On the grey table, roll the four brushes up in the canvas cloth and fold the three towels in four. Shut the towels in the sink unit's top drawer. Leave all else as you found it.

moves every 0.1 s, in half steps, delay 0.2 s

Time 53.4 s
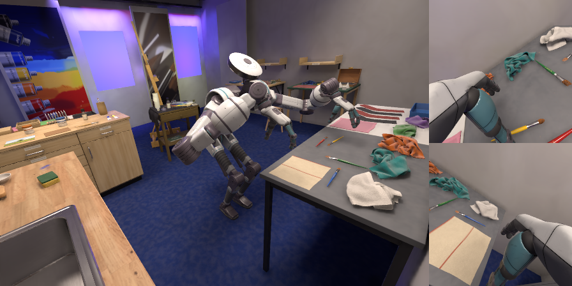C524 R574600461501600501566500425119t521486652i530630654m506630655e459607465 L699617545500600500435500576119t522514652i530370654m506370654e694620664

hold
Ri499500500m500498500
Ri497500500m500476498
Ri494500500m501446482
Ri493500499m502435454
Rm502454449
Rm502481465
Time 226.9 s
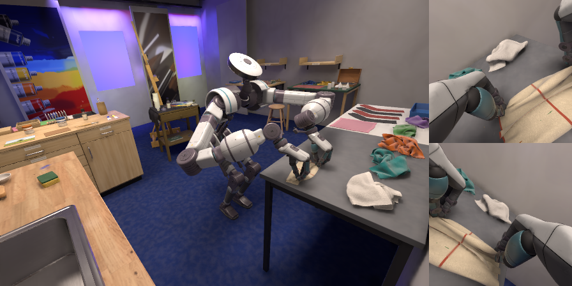C524 R595641444509599490574486435000t521547654i530562655m506559654e460627472 L634647479497600503430496571000t520446653i530435656m505439654e689589588

L500504502500500498500
L500500502
L500498502498500498500
L498494502496500498500
L498490502496500496500
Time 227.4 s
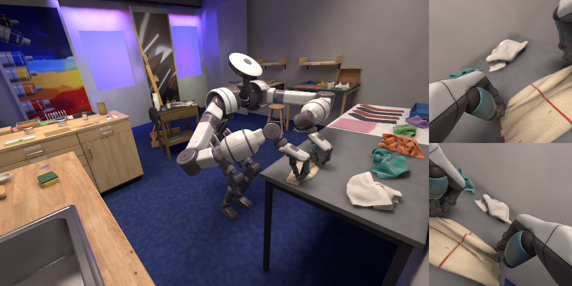C524 R595641444509599490574486435000t521547654i530562655m506559654e460627472 L634647479498600502430497571000t520446653i530435656m505439654e689589588

L498488502496500496500
L498490502496500496500
L498492504496500496500
L498492504494500496500
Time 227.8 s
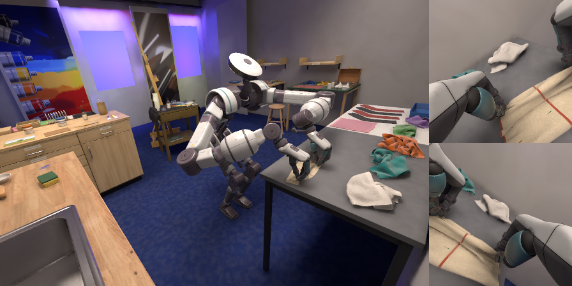C524 R595641444509599490574486435000t521547654i530562655m506559654e460627472 L634645479501600499430501571000t520446653i530435656m505439654e689588588

L498492504494500496500
L496494504496500496500
L496494504496500498500t502503500i500501499m501496500
L496494504496500498500e500490500
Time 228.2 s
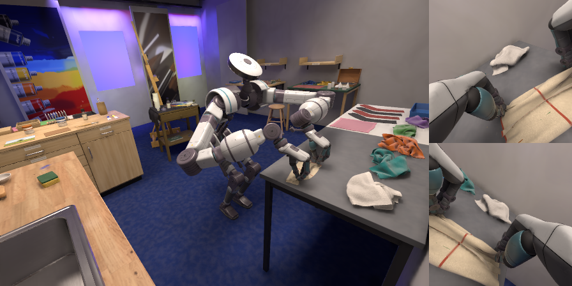C524 R595641444509599490574486435000t521547654i530562655m506559654e460627472 L634643480503600496430505571000t520446653i530435656m505439654e689588589

L498494504496500496500t501503499i501500499m500497500
L496494502t501500499i500501499
L496496502498500498500t501498499i500502499m500501500
Lt501496499i500503499
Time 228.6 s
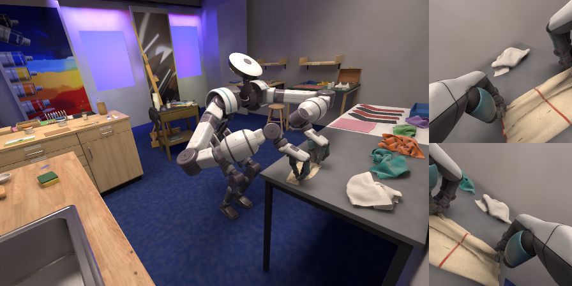C524 R595641444509599490574486435000t521547654i530562655m506559654e460627472 L633642481506600493430509571000t520449653i530435655m506436654e689586589

hold
hold
R498496502 L498496504
R496490506e494488498 L495494508
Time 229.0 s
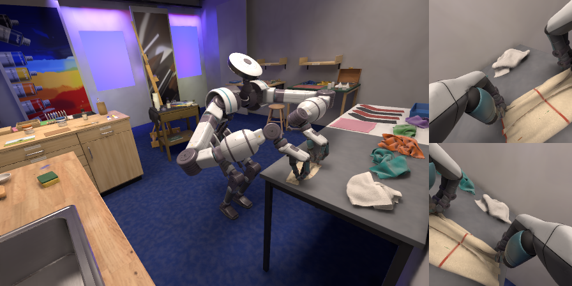C524 R595641444509599490574486435000t521547654i530562655m506559654e460627472 L633641481507599493430510571000t520448653i531435655m506436654e689586589

R491484511 L491488511
R487480515 L487484513
R487484511 L487486513
R491488507 L491490509
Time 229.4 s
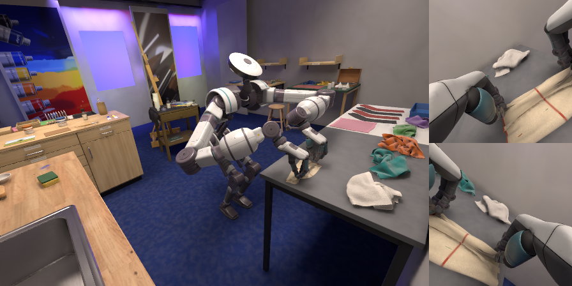C524 R594639446509599490574486435000t521547654i530562655m506559654e459625472 L631639483507599492430510571000t520448653i531435655m506436654e690585589

R498494504 L498496504500500500500t501497499
hold
hold
Li500502499
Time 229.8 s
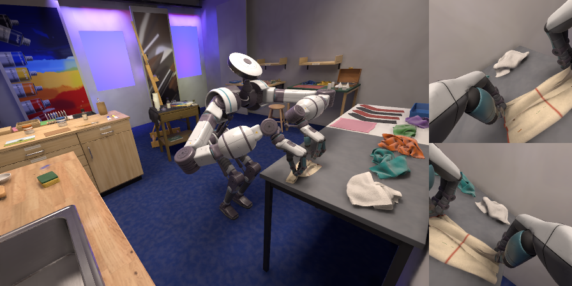C524 R593637447509599490574486435000t521547654i530562655m506559654e458624472 L630638484507599492430510571000t520448653i531435655m506436654e690584589

Lt501498499
L500500498t501503500i500497500m500497500
L500502494502500502500t501511501i501489501m500490501
L501502488506502504500t501516501i501484502m500485500
L501502484508502507500t500514500i499487500m500487500
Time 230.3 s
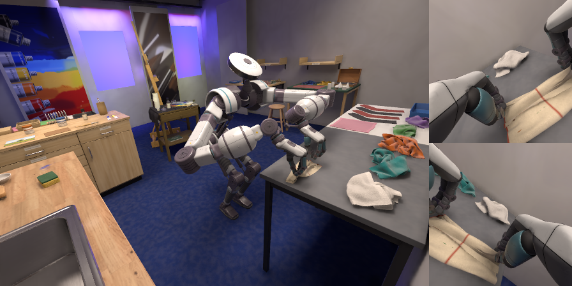C524 R593637447509599490574486435000t521547654i530562655m506559654e458624472 L630638484506600493430510571000t521452653i531431655m506432655e690585589

L502502478508502507500t500507500
L504504476508502507500i499498499
L502504478508504507500
L501504482508504507500i500501500e495496490
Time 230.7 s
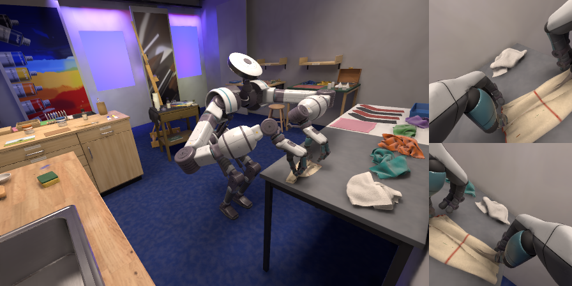C524 R593637447509599490574486435000t521547654i530562655m506559654e458624472 L630639480502600498431502572026t521465653i530418655m506419655e688585587

L501502486e497494492
L503500490502500504500
L500500496502500502500
hold
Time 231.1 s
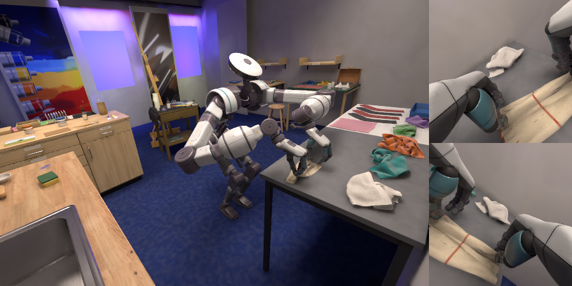C524 R593637447509599490574486435000t521547654i530562655m506559654e458624472 L630639477499600502432497574026t521465653i530419655m506419655e687584585

hold
hold
L500506500t500497500i500503500m500503500
L502512500t501496499i500503499m500502499
L502520500t500499500i500501500m500501500
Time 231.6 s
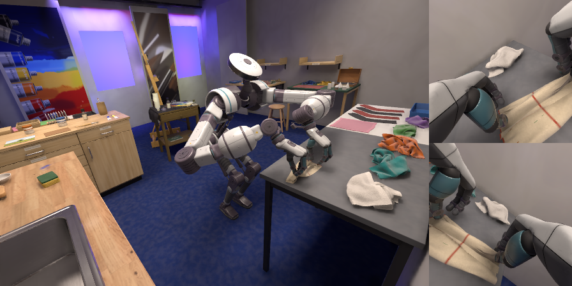C524 R593637447509599490574486435000t521547654i530562655m506559654e458624472 L630639477498600503432496574025t521465653i530420655m506419655e687584585

L502524498498500500500t500499500i500501500m500501500
L500526498t501494499i500504499m500502500
L500526498t500500501i500501500m500501500
L502520498t500499500i500501500m500501500
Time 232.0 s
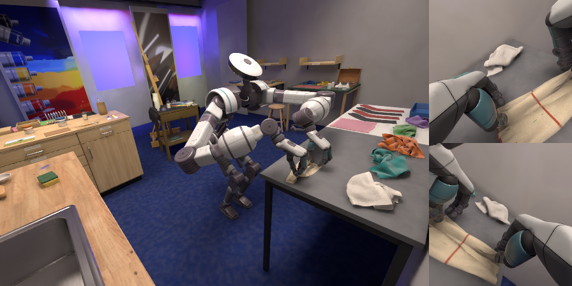C524 R593637447509599490574486435000t521547654i530562655m506559654e458624472 L631644477498600502432497574018t522461653i530423654m506422654e687588585

L502514500t500502501i500498501m500500501
L500506500t500501500
Lm500499500e500496500
L500504500
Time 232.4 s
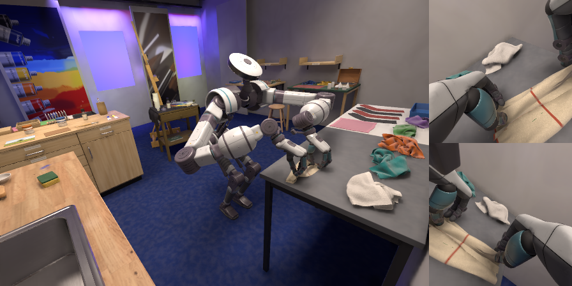C524 R593637447509599490574486435000t521547654i530562655m506559654e458624472 L631647476498600502432497574017t522461653i530423654m506423655e687589585

hold
Lt500498500i500501500m500502500
Lt500495500i500504500m500505500
L498504502t500495500
Lt500495500i500505500m500505500
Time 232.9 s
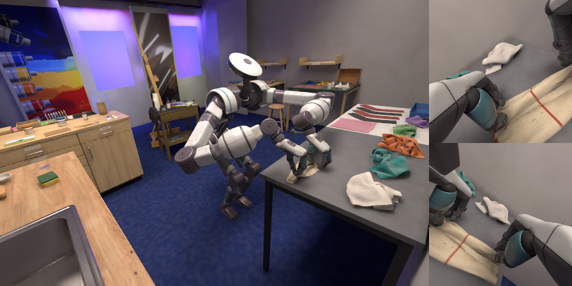C524 R593637447509599490574486435000t521547654i530562655m506559654e458624472 L631647476498600502432497574018t522461653i530423654m506423654e687589585

L498504504t500496500i500506500m500505500
L498504504t500496500i500506500m500505500
L496506504t500496500i500507499m500505500
L496506504t500496500i500508499m500505500
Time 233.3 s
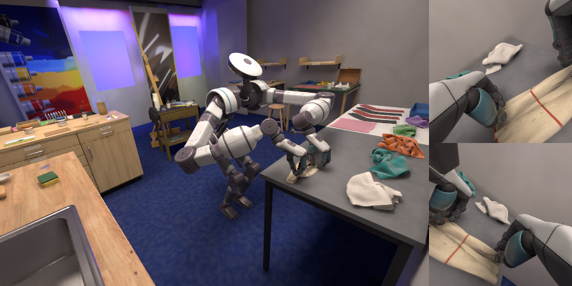C524 R593637447509599490574486435000t521547654i530562655m506559654e458624472 L631647477498600502432498573005t522455653i530428655m506430655e687589585

Lt500495500i500507499m500505500
L498504504t500495500i500507499m500505500
Lt500495500m500504500
Lt500495498m500502499
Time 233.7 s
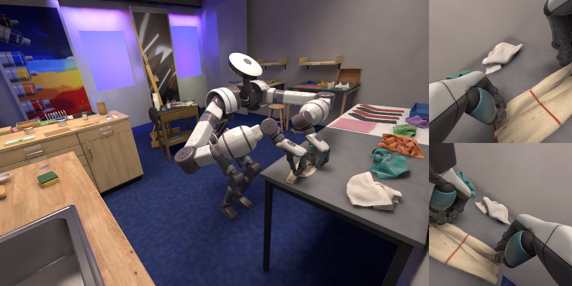C524 R593637447509599490574486435000t521547654i530562655m506559654e458624472 L630647477498600502432497573000t522450654i530434655m506436655e687589585

L498504502t501489496i499509497m500503498
Lt501483494i499513495m500505497
Lt502482494i499513495m501506498
Lm501505498
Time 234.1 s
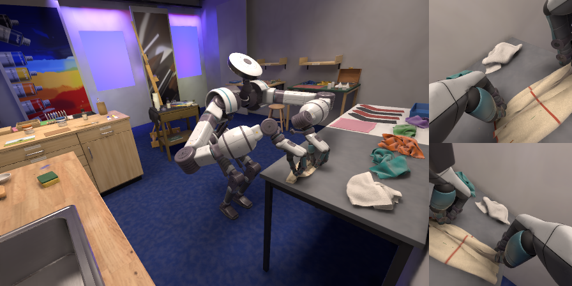C524 R593637447509599490574486435000t521547654i530562655m506559654e458624472 L630647477498600502432497573000t521448653i530436655m506439654e687589585

hold
L498504500
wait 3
L498500502500500498500
L496494504
L493486508498500498500
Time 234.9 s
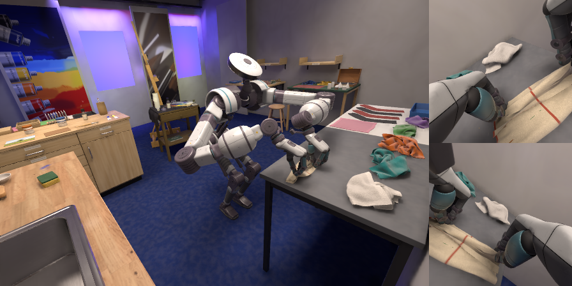C524 R593637447509599490574486435000t521547654i530562655m506559654e458624472 L630647477498600502432497573000t521447653i531436655m506440654e687589585

L493480508
L495482508498500498500
L496488506
L496494502
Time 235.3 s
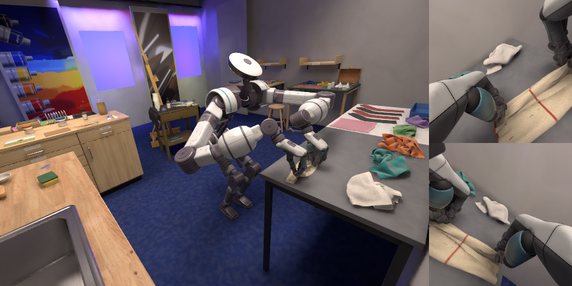C524 R593637447509599490574486435000t521547654i530562655m506559654e458624472 L629644479499600501432499573000t521446653i531436655m506440654e687588585

hold
hold
hold
hold
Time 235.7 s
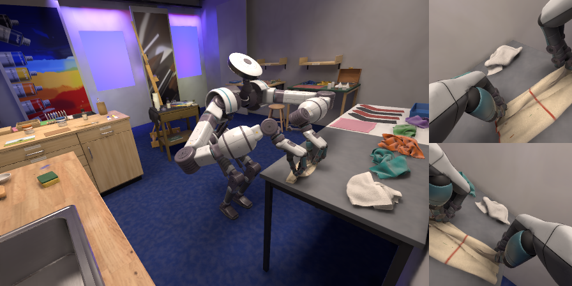C524 R593637447509599490574486435000t521547654i530562655m506559654e458624472 L628643479500600501432500573000t521446653i531436655m506440654e687587585

L500500500498500500500
Lt501502500i499500499m500495500
Lt500503500i499499500m499495501
hold
R498500502 L498498504t500500499i500501499m499499500
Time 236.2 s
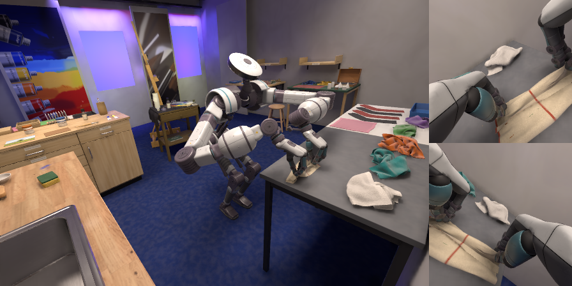C524 R593637447509599490574486435000t521547654i530562655m506559654e458624472 L628643479500600500432500573000t521447653i531434655m506438654e688587586

R494498506502500502500 L495494508t501498499i500502499e500490500
R489498509 L491488511500498500500t501497499i500502499e500486498
R489496511502500502500 L487486513t501497499i500503499m501501500
R489498509504500502500 L487490513502498500500
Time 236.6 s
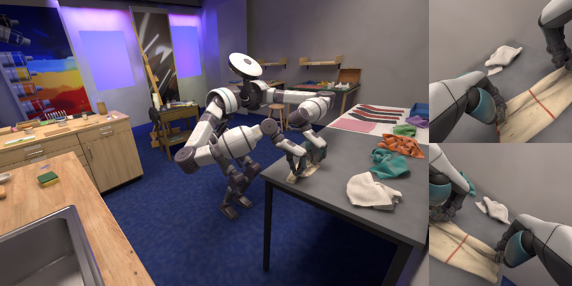C524 R592637447508599490574487434000t521547654i530562655m506559654e457624472 L628642480500600500432500573000t520449653i531434655m505436654e688586586

R494496506 L493492510
R496500504502500502500 L498496504
R500500502 Lm500501499
hold
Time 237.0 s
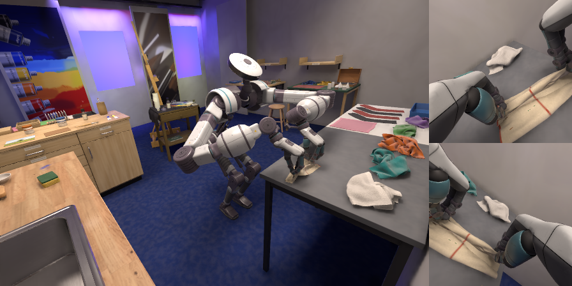C524 R590636449507599492575489434000t521547654i530562655m506559654e457623472 L626640482500600500431500572000t520448652i531435655m506436655e688585585

hold
Lt501498500i499501500m500499500
R500500498498500500500 L500498500t500513503i501487503m500488503
R502498498498500498500 L500496500502500502500t500536503i501469503m499465503
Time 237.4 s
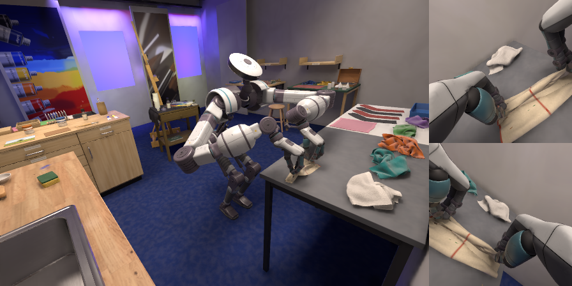C524 R590636449507599492575490434000t521547654i530562655m506559654e457623472 L626640482500600500431500572000t520448652i531435655m506436654e688585585

R504498496498500498500 L500496500t501548500i500451499m500453500
R504498496496500498500 L500496498502500502500t501540498m500466498
R504498494496500498500 L500494500504500502500t501521498i498479497m501481498
R504498494496500496500 L500494500504500504500t500508499m500491499
